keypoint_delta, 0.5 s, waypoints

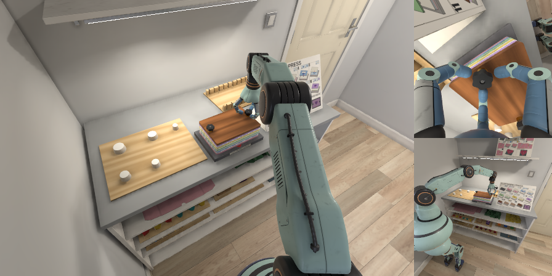R 196 590 726, 1 100 0, -56 0 -83, 43, tips 0 -30 133, 25 15 132, -26 15 133. Base. Head -27 46. Camera 1561, 0 72 69, 100 0 0

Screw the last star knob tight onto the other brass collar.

R500500500478500505522500496t500503500i498499500m502498500 B500501500 E500501
